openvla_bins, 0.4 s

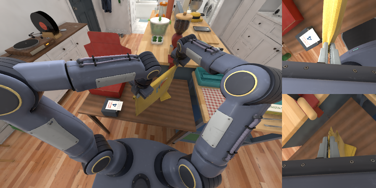R 254 -212 666, 16 12 98, 68 70 -20, 4. L -19 6 504, -19 44 88, 68 70 -21, 4. Base. Camera 687, 0 -61 -80

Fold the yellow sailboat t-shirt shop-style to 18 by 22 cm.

155 128 101 138 144 161 12 119 93 127 139 144 162 14 128 128 128
